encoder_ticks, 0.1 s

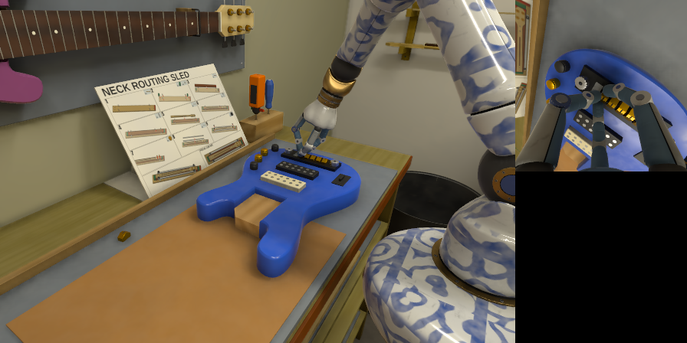R joints 16 33 -25 105 47 41 109, 515 -247 84, 34 8 -94, -94 3 -34, 11, tips 0 -8 143, 15 3 146, -16 3 146. Torso joints 592. Base. Camera 139 558 459, 49 -75 -45, -83 -56 3
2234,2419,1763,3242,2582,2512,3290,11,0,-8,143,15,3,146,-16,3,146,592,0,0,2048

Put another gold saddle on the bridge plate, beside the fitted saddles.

2226,2393,1779,3294,2613,2427,3246,0,0,-8,143,4,2,140,-4,2,141,592,0,0,2048
